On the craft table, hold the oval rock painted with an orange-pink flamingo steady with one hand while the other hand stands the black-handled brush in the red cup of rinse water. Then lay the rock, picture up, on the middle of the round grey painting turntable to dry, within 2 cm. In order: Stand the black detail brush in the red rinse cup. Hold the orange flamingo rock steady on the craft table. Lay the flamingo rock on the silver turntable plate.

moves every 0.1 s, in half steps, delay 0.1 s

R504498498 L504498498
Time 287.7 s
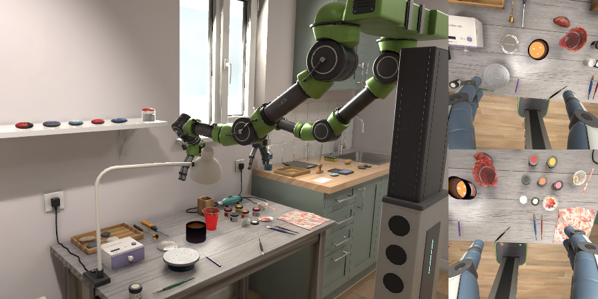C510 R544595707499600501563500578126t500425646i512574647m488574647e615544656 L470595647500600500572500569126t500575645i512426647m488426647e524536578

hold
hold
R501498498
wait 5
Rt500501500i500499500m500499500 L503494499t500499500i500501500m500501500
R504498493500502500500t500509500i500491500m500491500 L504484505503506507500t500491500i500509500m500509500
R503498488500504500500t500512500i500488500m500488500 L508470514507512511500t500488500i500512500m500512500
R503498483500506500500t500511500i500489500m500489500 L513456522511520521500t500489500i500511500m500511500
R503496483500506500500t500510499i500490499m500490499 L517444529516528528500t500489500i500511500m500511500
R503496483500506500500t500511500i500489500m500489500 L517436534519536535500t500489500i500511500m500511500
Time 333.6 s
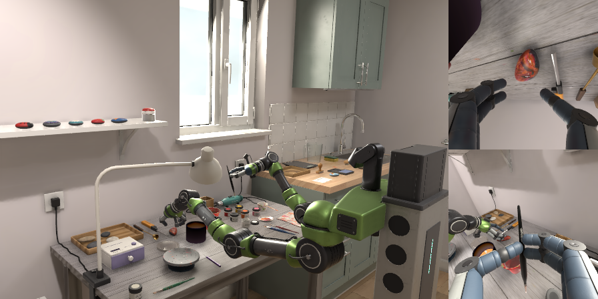C510 R508613720406533507507500600000t500491629i512507631m488507631e604648680 L439666690494576565402508482054t500536645i512465646m488465647e516646597

L505470499495520497500
L504484498
hold
hold
hold
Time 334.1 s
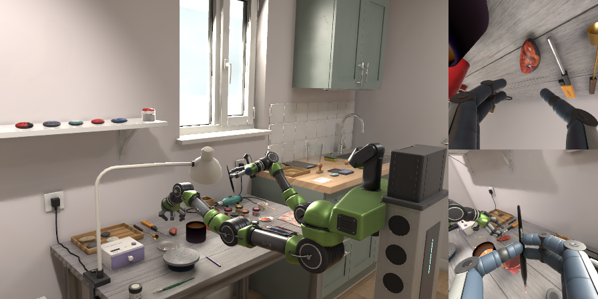C510 R508613720406533507507500600000t500491629i512507631m488507631e604648680 L439662690503578563401509493054t500536645i512465646m488465647e515639597

Lm500499500
Lt500508502i500492502m500492502
Lt500521503i500482503m500479503
Lt500529502i500468501m500470501
Lt500527499i500469498m500471498
Lt500519497m500480497
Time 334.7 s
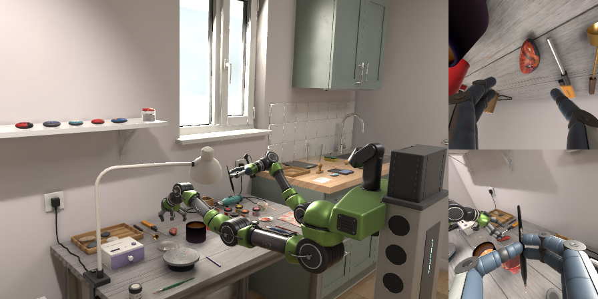C510 R508613720406533507507500600000t500491629i512507631m488507631e604648680 L439662690503578563401509493110t500564648i512436649m488437649e515639597

Lt500511498i500490498
Lt500506499
hold
R499500497 Lt500494500i500506500m500505500
R491502495 Lt500488500i500512500m500511500
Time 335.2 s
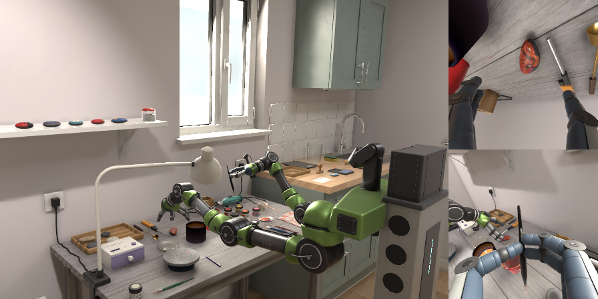C510 R508613720406533507507500600000t500491629i512507631m488507631e604648680 L439662690503578563401509493126t500574646i512427647m488428647e515639597

R482504491 Li500511499m500511499
R475504487501502503500 Lt500490499i500511499m500510499
R469506486 Lt500490499i500511499m500510499
R463510484501502503500 Lt500489499i500513500m500512500
R455512482501502503500 Lt500489500i500513500m500512500
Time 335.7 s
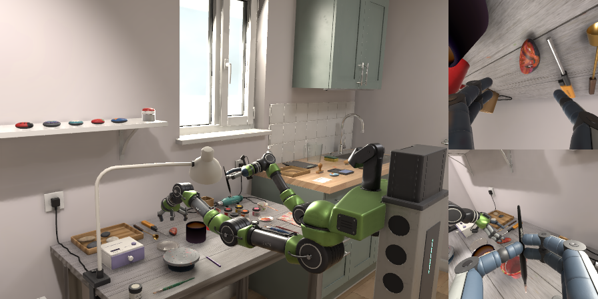C510 R502615718405532508508500600000t500491629i512507631m488507631e601648678 L439662690503578563401509493092t500555645i512447646m488446646e515639597

R448512478500504504500 Lt500488498i500513495m500513497
R446514477501504505500 Lt500487493i500513490m500512492
R444516477501504505500 L504500498500498500500t500487488i500513485m500513486
R444514477501504505500 Lt500492493i500501500m500504497
R448514478500504504500 L504504498t500496499i500501501m500502500
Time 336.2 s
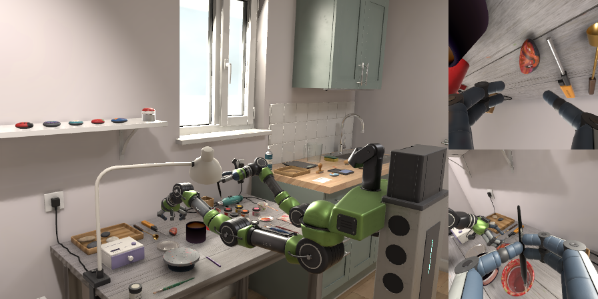C510 R490619713405528510511500599000t500491629i512507631m488507631e596648673 L439662690502578563401509492054t500537636i512466635m488465636e515639597

R454512479 L502504497t500497495i500502496m500503495
R461510483501502503500 L502506497503498499500t500499499i500502497m500502498
R469506486 L504508498t500497499i500502499m500502499
R474506489501502503500 L504510498t500499496i500501497m500501497
R480504490 L504510498t500499499i500501499m500501499
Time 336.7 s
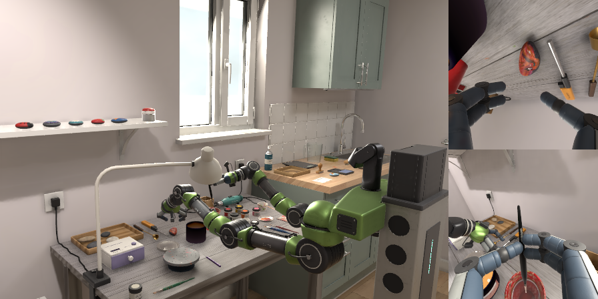C510 R480621710404526512512500599000t500491629i512507631m488507631e593647670 L439664690502577563401510491049t500533634i512467635m488467635e515642597

L504510498500498500500t500498499i500502499m500502499
L504512498t500501500i500499500m500498500
L504512498t500499499i500501499m500500499
L501512498t500497498i500502499m500502499
L501512498500498500500t500495498i500504499m500504499
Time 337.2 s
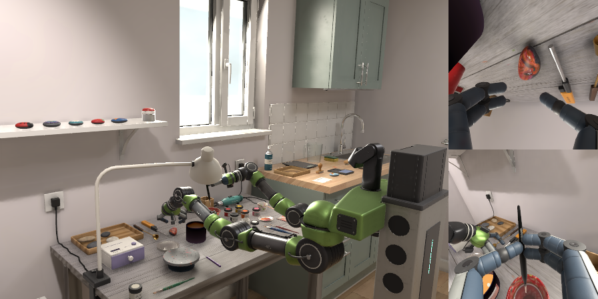C510 R479621710404526512513500599000t500491629i512507631m488507631e592647669 L439667690502577563401510490047t500532632i512469633m488468633e515644597

L502512497t500502499i500499499m500499499
L504510498t500503499i500499498m500499498
L504510498t500503499m500498498
L504508498i500499499
L504508498
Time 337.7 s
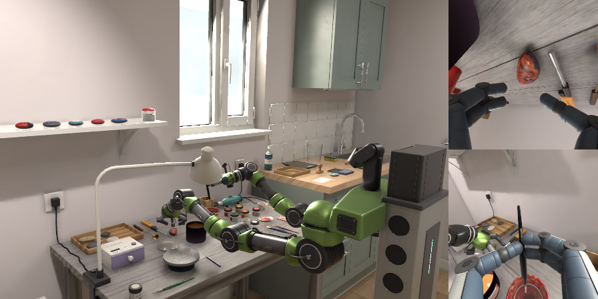C510 R479621710404526512513500599000t500491629i512507631m488507631e592647669 L439670690501577563401510489047t500533630i512469631m488468631e516645597

L504506498
L502504497500498500500
L501502498
hold
L504500498
